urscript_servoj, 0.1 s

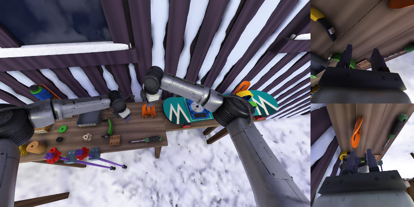R joints 79 17 -76 84 82 -90 -41, 569 -7 196, 2 17 -99, -96 -27 -7, 27. L joints 95 28 -118 91 95 -63 12, 556 146 80, 0 -2 -100, -74 -67 2, 50. Torso joints 301. Base. Head -6 55. Camera 232 -7 659, 57 -6 -82, -11 -99 0
servoj([1.3848, 0.2993, -1.3277, 1.4720, 1.4272, -1.5743, -0.7158]) # right
rq_move(183) # right
servoj([1.6553, 0.4973, -2.0649, 1.5812, 1.6620, -1.0964, 0.2057]) # left
rq_move(119) # left
set_torso([0.301])
set_base([0.000, 0.000, 0.0000])
set_head([-0.1068, 0.9598])

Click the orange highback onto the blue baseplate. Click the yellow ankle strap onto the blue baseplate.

servoj([1.3827, 0.2002, -1.4033, 1.2793, 1.3724, -1.5941, -0.5352]) # right
servoj([1.6370, 0.5087, -2.0635, 1.4088, 1.7207, -1.1255, 0.2330]) # left
set_torso([0.302])
set_base([0.000, 0.000, -0.0003])
